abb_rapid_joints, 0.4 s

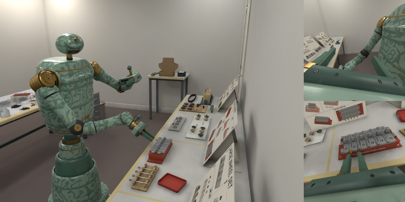R joints 36 -3 -47 74 -8 -69 -103, 615 -5 856, 85 -1 -52, -1 -100 -1, 20. L joints 32 50 -19 125 -69 70 -87, 361 107 1157, -10 -99 -7, -96 11 -25, 110. Torso joints 342. Base. Camera 1032 -1188 1469, -32 90 -28, 94 33 -1
T_ROB_R: MoveAbsJ [35.9,-2.6,-47.2,74.4,-8.1,-68.9,-102.7], vmax, fine, tool0;
T_ROB_R: g_MoveTo 19.9;
T_ROB_L: MoveAbsJ [32.0,49.7,-19.0,124.7,-69.4,69.8,-87.0], vmax, fine, tool0;
T_ROB_L: g_MoveTo 110.0;
Set_torso [342.0];
Set_base [0.0,0.0,0.0];

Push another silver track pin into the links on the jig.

T_ROB_R: MoveAbsJ [32.7,10.4,-42.8,88.8,1.7,-69.8,-109.2], vmax, fine, tool0;
T_ROB_R: g_MoveTo 35.9;
